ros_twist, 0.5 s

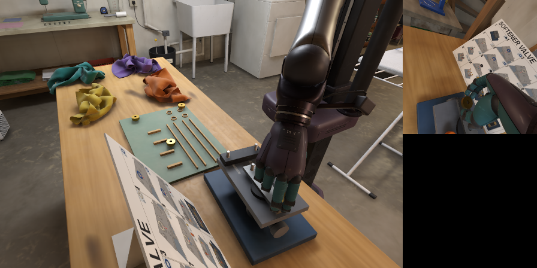R 518 394 131, 1 1 -100, 76 65 1, 29, tips 15 25 124, 24 69 126, 7 69 125, -10 40 62, -21 39 58. Base. Camera 793 585 492, -38 -71 -59, -89 46 1

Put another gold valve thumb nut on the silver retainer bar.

twist: {linear: {x: 0.004, y: -0.017, z: 0.070}, angular: {x: 0.00, y: 0.00, z: 0.00}}
gripper: {position: 0.033}
thumb: {thumb_x: 0.000, thumb_y: -0.004, thumb_z: 0.000}
index: {index_x: 0.000, index_y: 0.003, index_z: 0.000}
middle: {middle_x: 0.000, middle_y: 0.004, middle_z: 0.000}
ring: {ring_x: 0.000, ring_y: 0.000, ring_z: 0.006}
little: {little_x: -0.001, little_y: 0.000, little_z: 0.002}
cmd_vel: {linear: {x: 0.000, y: 0.000}, angular: {z: 0.000}}
